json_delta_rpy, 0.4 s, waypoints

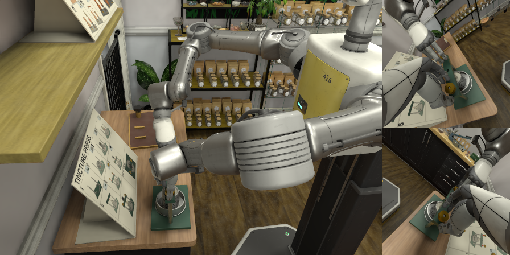R 555 -103 932, 1 0 -100, -3 100 -1, 43, tips 14 21 134, 26 80 135, 6 80 136, -11 44 71. L 571 46 931, 0 1 -100, -7 100 1, 43, tips 14 -21 134, 26 -80 135, 6 -81 135, -11 -43 71. Base. Camera 610 692 1600, -14 -82 -56, -99 15 2

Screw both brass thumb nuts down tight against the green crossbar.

{"right": {"position": {"x": -0.9, "y": 0.1, "z": 0.2}, "rotation": {"roll": 0.1, "pitch": 0.4, "yaw": 25.5}, "grip": 0.41, "thumb": {"thumb_x": 0.3, "thumb_y": 0.0, "thumb_z": 0.0}, "index": {"index_x": -0.8, "index_y": 0.7, "index_z": -0.1}, "ring": {"ring_x": -0.1, "ring_y": 0.0, "ring_z": -0.3}}, "left": {"position": {"x": -3.0, "y": -0.7, "z": 0.0}, "rotation": {"roll": -0.5, "pitch": -0.1, "yaw": 24.2}, "thumb": {"thumb_x": 0.2, "thumb_y": 0.6, "thumb_z": 0.0}, "index": {"index_x": 0.1, "index_y": -0.8, "index_z": 0.6}, "middle": {"middle_x": 0.0, "middle_y": 0.7, "middle_z": 0.0}, "ring": {"ring_x": 0.0, "ring_y": -0.1, "ring_z": -0.2}}}
